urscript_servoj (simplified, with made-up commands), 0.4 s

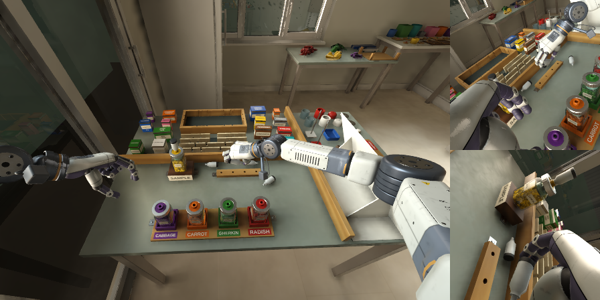R joints 67 34 -91 80 86 -24 -46, 638 -71 102, 39 5 -92, 19 97 14, 61, tips 15 8 124, 24 84 125, 7 84 125, -10 41 57, -22 41 52. L joints 65 90 -74 124 110 -40 -5, 418 263 275, -13 -36 -92, -84 54 -10, 46, tips 15 -17 124, 23 -77 125, 6 -77 125, -10 -40 66, -21 -39 60. Torso joints 866. Base. Camera 131 -3 699, 70 -3 -72, -4 -100 0
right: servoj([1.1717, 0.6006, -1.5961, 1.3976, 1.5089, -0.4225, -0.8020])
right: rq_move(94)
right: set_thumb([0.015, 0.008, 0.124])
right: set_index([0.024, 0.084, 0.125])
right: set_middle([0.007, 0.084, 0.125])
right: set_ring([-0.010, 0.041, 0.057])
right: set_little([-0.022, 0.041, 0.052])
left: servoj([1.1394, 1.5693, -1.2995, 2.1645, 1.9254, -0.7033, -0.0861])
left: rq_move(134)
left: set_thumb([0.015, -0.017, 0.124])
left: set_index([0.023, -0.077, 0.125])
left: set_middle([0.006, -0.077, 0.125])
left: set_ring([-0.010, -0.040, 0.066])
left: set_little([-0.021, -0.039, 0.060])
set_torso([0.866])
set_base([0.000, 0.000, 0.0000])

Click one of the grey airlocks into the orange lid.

right: servoj([1.0280, 0.7211, -1.4358, 1.7896, 0.9051, -0.4257, -0.1024])
right: rq_move(134)
right: set_thumb([0.016, 0.020, 0.124])
right: set_index([0.023, 0.079, 0.125])
right: set_middle([0.006, 0.077, 0.124])
right: set_ring([-0.011, 0.043, 0.056])
right: set_little([-0.021, 0.042, 0.051])
left: servoj([1.0380, 1.2243, -1.2729, 1.8348, 2.2656, -0.6872, -0.3069])
left: rq_move(135)
left: set_thumb([0.015, -0.016, 0.124])
left: set_ring([-0.010, -0.041, 0.066])
left: set_little([-0.021, -0.039, 0.059])
set_base([0.000, 0.000, 0.0004])
